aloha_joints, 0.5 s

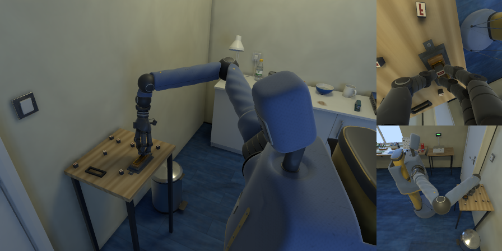R joints 127 71 -126 112 -73 27 -8, 638 -442 862, -2 35 -94, -76 60 24, 7, tips 0 -16 176, 15 18 179, -15 8 176. Torso joints 515. Base. Camera 216 491 1658, 16 -83 -54, -98 -21 2
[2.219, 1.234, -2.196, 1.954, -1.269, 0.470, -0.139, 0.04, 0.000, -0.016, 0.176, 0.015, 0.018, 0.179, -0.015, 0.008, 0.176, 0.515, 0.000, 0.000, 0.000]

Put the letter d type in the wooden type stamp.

[2.206, 1.236, -2.199, 1.951, -1.264, 0.464, -0.143, 0.00, 0.000, -0.008, 0.173, 0.015, 0.007, 0.175, -0.015, 0.008, 0.176, 0.515, 0.000, 0.000, 0.000]
